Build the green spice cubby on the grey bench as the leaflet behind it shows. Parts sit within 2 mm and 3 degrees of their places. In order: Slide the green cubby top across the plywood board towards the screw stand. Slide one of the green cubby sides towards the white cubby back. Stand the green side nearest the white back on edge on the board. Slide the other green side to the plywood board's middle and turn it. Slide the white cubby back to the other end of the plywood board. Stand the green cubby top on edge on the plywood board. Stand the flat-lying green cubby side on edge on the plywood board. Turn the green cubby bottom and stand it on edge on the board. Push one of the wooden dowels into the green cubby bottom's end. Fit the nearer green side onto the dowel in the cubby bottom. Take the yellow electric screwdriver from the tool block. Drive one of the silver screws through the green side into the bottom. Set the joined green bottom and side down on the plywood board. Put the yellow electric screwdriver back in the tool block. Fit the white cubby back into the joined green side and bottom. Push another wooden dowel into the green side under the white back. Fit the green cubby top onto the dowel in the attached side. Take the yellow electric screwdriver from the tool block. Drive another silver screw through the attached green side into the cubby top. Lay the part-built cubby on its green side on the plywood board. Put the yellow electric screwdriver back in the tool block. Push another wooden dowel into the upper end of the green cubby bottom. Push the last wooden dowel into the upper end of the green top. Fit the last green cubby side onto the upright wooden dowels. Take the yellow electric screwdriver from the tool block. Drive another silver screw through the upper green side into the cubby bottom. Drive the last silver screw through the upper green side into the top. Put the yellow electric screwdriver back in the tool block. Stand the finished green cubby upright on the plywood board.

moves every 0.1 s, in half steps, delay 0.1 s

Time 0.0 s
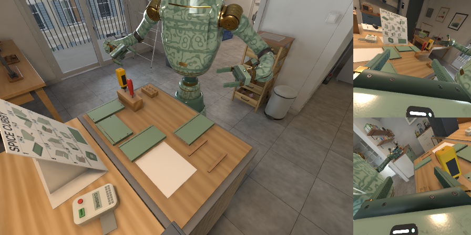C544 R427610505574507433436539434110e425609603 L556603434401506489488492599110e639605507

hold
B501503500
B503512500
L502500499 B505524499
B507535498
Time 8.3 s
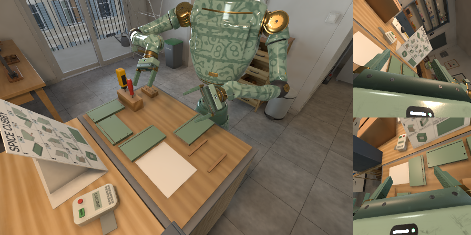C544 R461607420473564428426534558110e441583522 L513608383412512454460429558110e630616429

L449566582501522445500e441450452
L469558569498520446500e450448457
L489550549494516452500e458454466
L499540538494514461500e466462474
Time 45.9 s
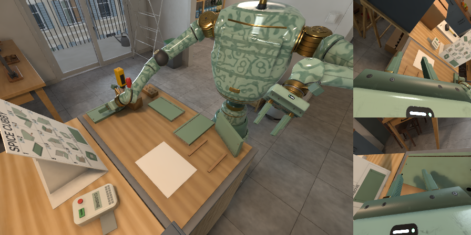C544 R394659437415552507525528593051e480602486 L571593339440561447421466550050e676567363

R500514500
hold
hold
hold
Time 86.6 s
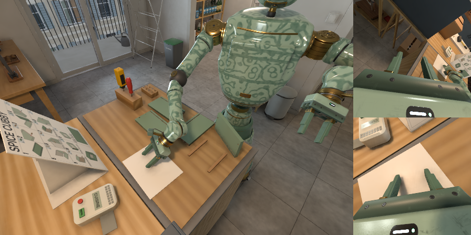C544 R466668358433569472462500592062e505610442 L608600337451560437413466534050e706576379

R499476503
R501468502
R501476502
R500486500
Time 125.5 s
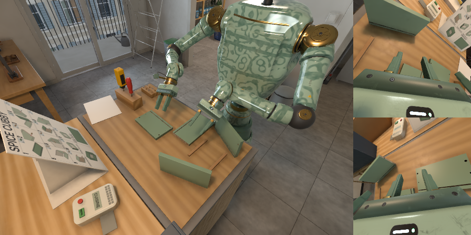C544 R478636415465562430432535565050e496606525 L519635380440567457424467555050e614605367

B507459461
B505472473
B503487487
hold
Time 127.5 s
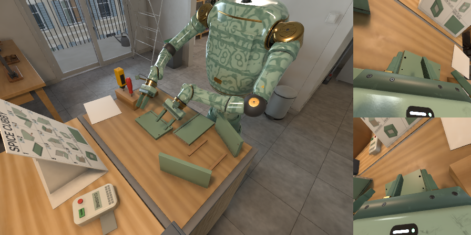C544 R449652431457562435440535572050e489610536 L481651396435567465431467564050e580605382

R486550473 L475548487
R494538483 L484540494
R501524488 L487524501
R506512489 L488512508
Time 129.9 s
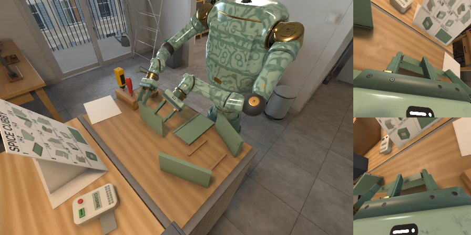C544 R455636425460562432437535569052e487608533 L481635396433561458430466563052e580603381

R512514492 L496512511
R512510492 L496510511
L498506510
R512504492
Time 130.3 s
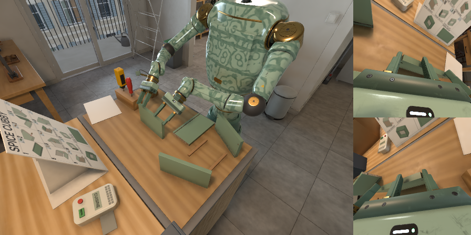C544 R454640425460562432436535569052e488609533 L481639396433560457430466563052e580604382

L496504511
hold
hold
R509504491 L495504509
R505506491 L494504507
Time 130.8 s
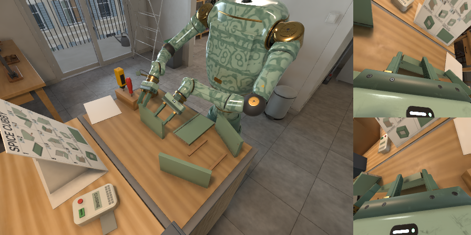C544 R455640425460561432436534569052e488609533 L481639396433560457430466563051e580604382

R501506493 L498504501
R496502500 L503502497
R492490506 L509490491
R488474512 L515474484
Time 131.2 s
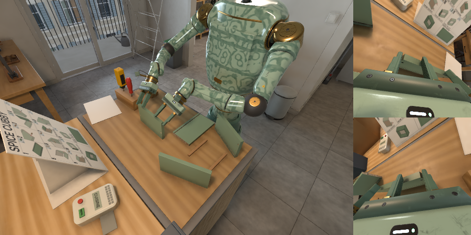C544 R454640425461561431436536568050e487608533 L481639395432560459431465563050e581604381

R491454515 L516456486
R504442514499498498500 L516448493502504499500
R532456512501496497500 L519470503506510493500
R561478510504492498500e505506511 L524500513508518490500
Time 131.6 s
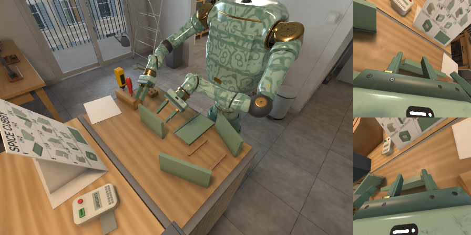C544 R453630427463561430436537567050e484604536 L485630393431561461432465564050e584601377

R590506510505490498500 L530534522512524483500
R607520509505488498500 L533554529514528483500
R613528508507488497500 L528556527512526483500
R617530507506488495500 L525546522511522486500
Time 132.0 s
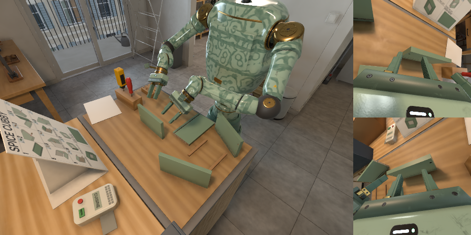C544 R472632429469565430431535564050e487607538 L491638398433571478440466572050e589599372

R617528507506488495500 L517528514507514492500
R616528509506488495500 L510514507505506496500
R614528510507488497500
R616530509507488497500e544540487
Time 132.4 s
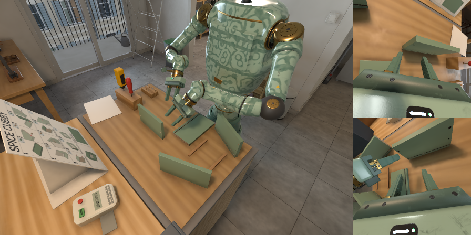C544 R497638431477569431427535559050e492614537 L494643400436576488445466576050e591599371

R607526509506490495500e546538486
R595522507505490496500
R566516505504494498500
R537510503502496499500
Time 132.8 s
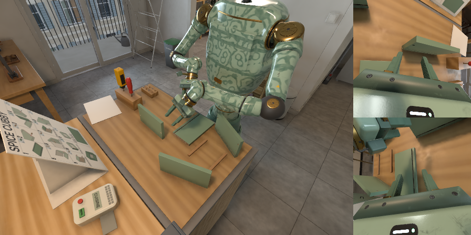C544 R518644432484572433424534555050e501621535 L494643400436576488444466576050e591599371

R516504502
hold
hold
hold
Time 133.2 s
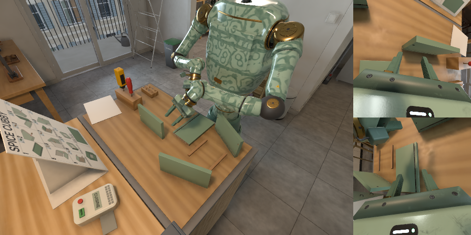C544 R521645433485573433424534555050e504623534 L494643400436576488444466576050e591599371

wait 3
B499500501
B491500510
B477501526
R505496502500500500500 B465501540
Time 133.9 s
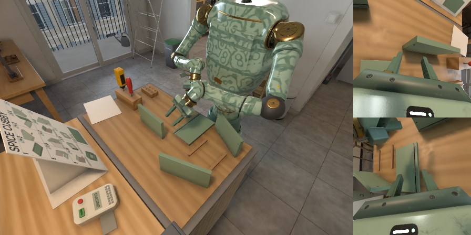C544 R522645433485573433423534554050e504623534 L495644400436576487444466575050e594599372

B461501544
B468501536
B484501518
hold
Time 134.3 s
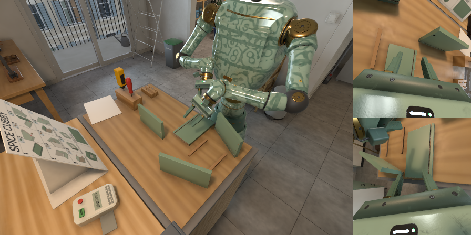C544 R542644434493573432417534545050e511623532 L519643398438575480436465568050e619599381

hold
hold
hold
hold
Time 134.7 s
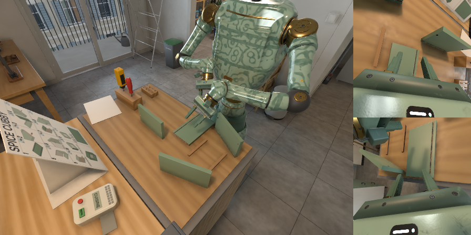C544 R542645433494573432417535544050e512623532 L519644397438576479435466568050e620599381

hold
hold
hold
hold
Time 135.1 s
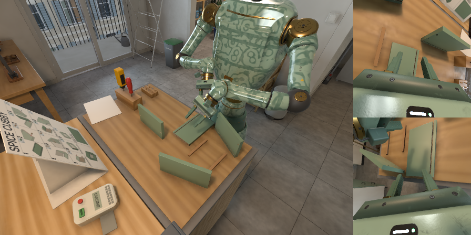C544 R542644433494573432417534544050e512623532 L519643398438576479435466568050e620599382

R500508496 L496508500
R500518489 L488520497
R499532478 L480536494
R497546473 L473548493
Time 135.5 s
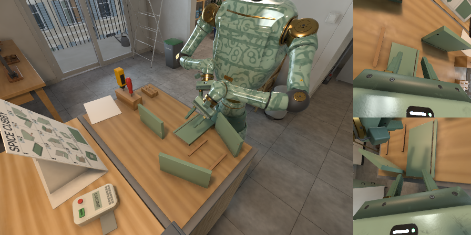C544 R543646432494573432417535544050e512623531 L518645397438576479435466568050e619599382

R498552470 L470554492
R498552472 L473554493
R498544481 L482546495
R500534489 L490536498498502501500
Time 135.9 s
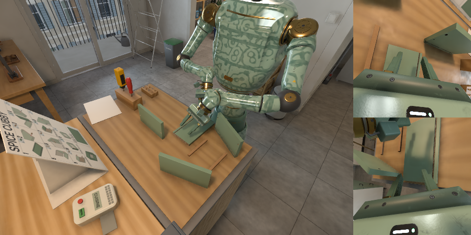C544 R542657426494573432417534544050e514624528 L512656395438576479435466568050e615603386

R501522497 L495522498
R500514500 L498512501500500500500
L500508500
R500502500
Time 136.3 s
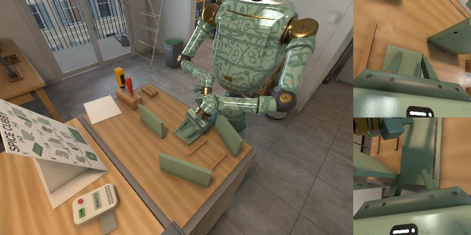C544 R542662425494573432417535544050e515624527 L511662395438576479435466568050e613604388

R500502500
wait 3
R498502501
R498504501 L501508502
R495506502 L499508503
R485506511 L495510509
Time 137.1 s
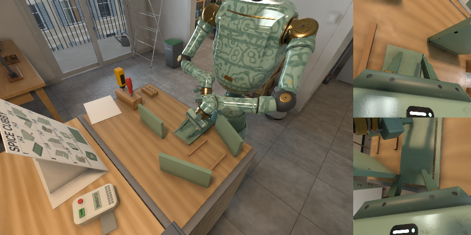C544 R542663425494572431417535544050e515624528 L511662395438576478435466568050e613605389

R470508522 L490510518
R448510535503502501500 L490510526
R431508542 L493510529
R421508540 L502510530
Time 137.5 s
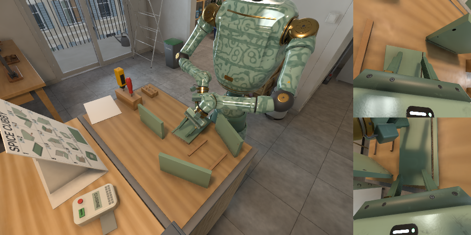C544 R536663430494572431417535544049e511622532 L509662398438575478435467568050e611605390

R419508534 L509510531
R414508528 L513510534
R410508523 L513510538
R409508517 L513510544
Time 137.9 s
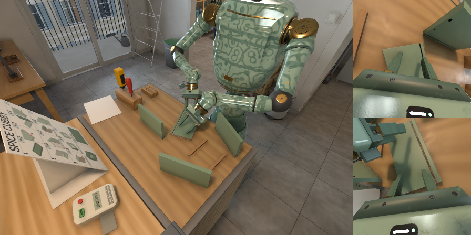C544 R521663437494573431417535544049e502615541 L510662403437575478436467569050e612607391

R408508511 L512510552
R408508506e474468510 L509510559
R410508501e476470504 L505510566
R410508495e476470495 L501512574
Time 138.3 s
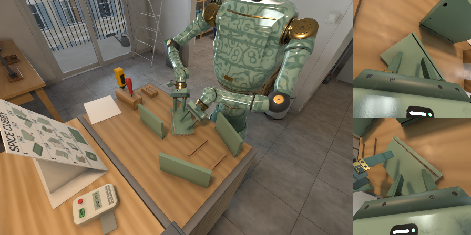C544 R504663440493573432417534545049e495607545 L512661412437575477436467569050e611610394

R412508489e476470487 L496512579
R424508488e481476482 L492510576
R437508487e485482481 L489510568
R460508489500498500500e491490484 L491508548506500499500
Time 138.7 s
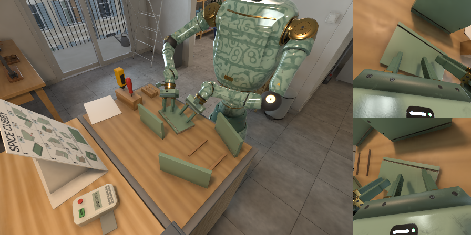C544 R488663438493573432417534545049e490600544 L511662425438575477435467569051e608614401

R477508493 L496508530
R489508496500500500500
R492508497
hold
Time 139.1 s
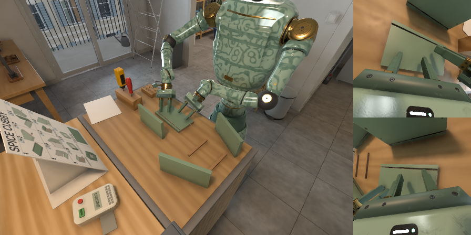C544 R485663437493573432417534545049e489598542 L510662429438575477436467569050e605615404

hold
R495500498 L500500511
R495488498 L502490510
R493472499497502499500 L506470508
R499458498497504497500 L515450500
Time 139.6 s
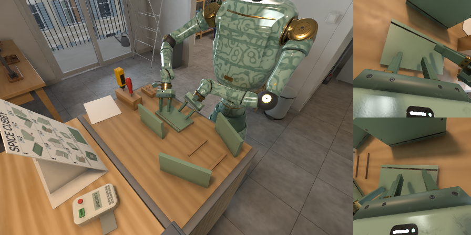C544 R484662437493573432417534545050e489598542 L510661430438576479436467569050e605615404

R500458500493512494500 L540442497502498504500
R498468501487520491500 L562440496501498506500
R497478503483526488500 L582440496501498506500
R495484509481530487500 L592438494500496504500
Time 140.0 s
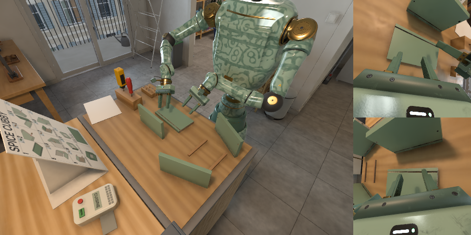C544 R483654437490570429423540550050e489597545 L517650430437574479436464568050e611615400

R497490517479532488500 L592442494498496505500
R500494524479532488500 L583450495498498505500
R504498538480532485500 L562462496500498504500
R510500551480530485500 L537478499
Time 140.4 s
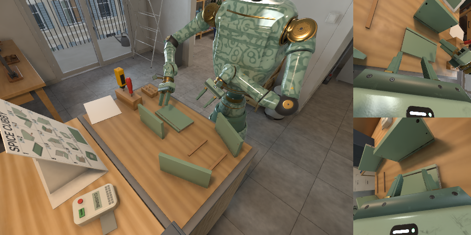C544 R482651440480561423440554559050e495603553 L536638429434571478436462567050e625615394

R516504570480526489500 L515490500
R522504589483522492500e567514590
R528498601489510496500e555484598
R531486602496498502500 L502500499
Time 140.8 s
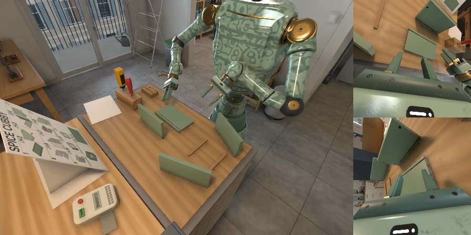C544 R486652454470552420457567560050e506608568 L541635428433571477436461567050e629615393

R528470591504484509500
R525456574510474513500
R518446554515470513500
R513444538515468513500
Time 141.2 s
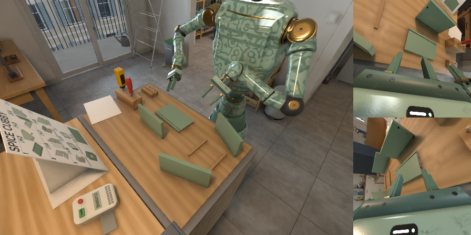C544 R492646473475552419448564557050e507592585 L541635428433571477436461567050e629615393

R506450524514474511500
R502462514510480508500
R501478508
R501490502501496502500
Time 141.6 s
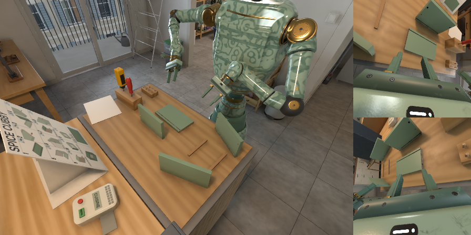C544 R494635479486559420433554552050e499570587 L541635428433571477436461567050e629615393

R500498500500498500500
hold
hold
hold
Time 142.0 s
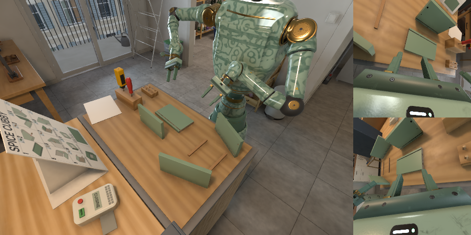C544 R493634479487559420432553550050e499568587 L541635428433571477436462567050e629615393

R500510491 L493510499
R499524478 L482524495
R496544462 L466544489
R495558450500498500500 L453560484
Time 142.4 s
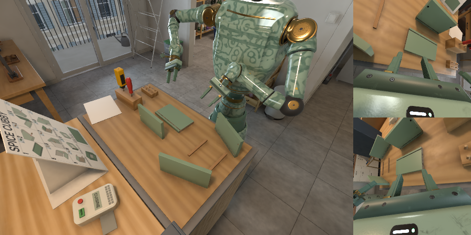C544 R493637477487559420432553550050e499573586 L539637428434571477436462567050e628615394

R494568439 L447568480
R495570436502498499500 L446572478
R497568444 L452568482
R498560457 L463562486
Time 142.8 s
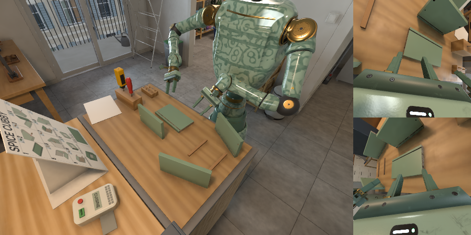C544 R492651465488559420432553550050e500593576 L528651424434571477436462566050e624615395

R498550472 L474548492
R501538482 L481538497
R505524487 L486524504
R508512488 L488514508
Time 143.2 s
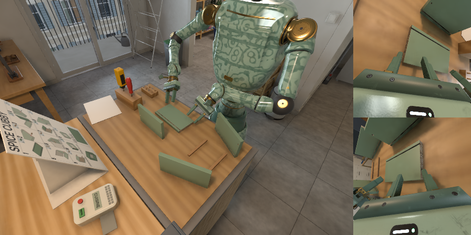C544 R491662458488559420432553550050e501602568 L522662422434571477436461566050e620616397

R508504490 L489504509
R510500489 L491498509
R509490487 L489488509501502502500
R509476485 L486474508
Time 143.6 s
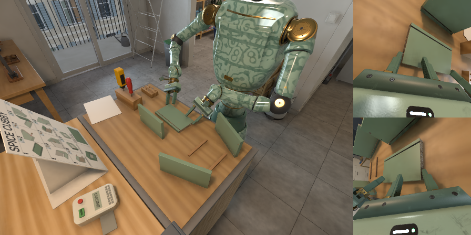C544 R492663457487560421431552551051e502604567 L520664422434571476435463567052e618617399

R502454479497498497500e487488495 L482452504
R496436476e479480492 L478434499
R487428466 L467428491
R479430459 L460430483
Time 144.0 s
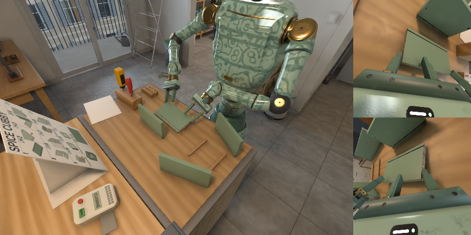C544 R490656455486561422431551552052e500602566 L518656421434571475435464567052e616614397

R473436455 L453434479
R472440453 L452438476
R477440453 L454440477504502505500
R487442457496498495500 L465442481
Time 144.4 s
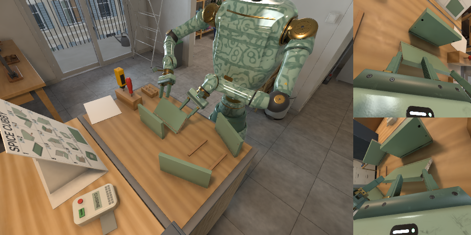C544 R482643448486561422431551552052e493596561 L510643414435571475435464567052e610608393

R519450469497500493500 L492448488500504509500
R553462481500504489500 L520460495495506513500
R585478490501506487500 L547476503491508515500
R602490498502508486500 L561488510492512517500
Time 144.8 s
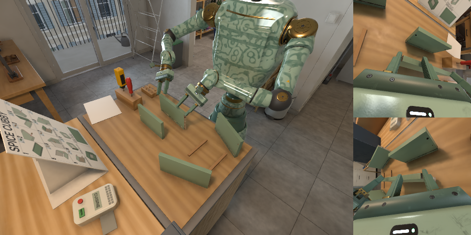C544 R483634443485563424434551555052e490594557 L509634408432568473437465569052e610604389

R597500500502506486500 L559500513494512516500
R578508498499504487500 L546510514495510513500
R552518494498502490500 L526520514498508510500
R530522493 L507524516
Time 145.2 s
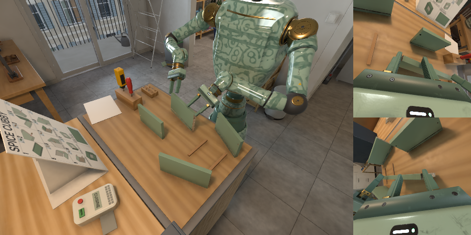C544 R500635445484567428441552561052e493600555 L522634407426560471443466575052e624606385

R517518490 L498520514
R513514490 L497516517
R512512492 L497512517
R512514492 L496512520
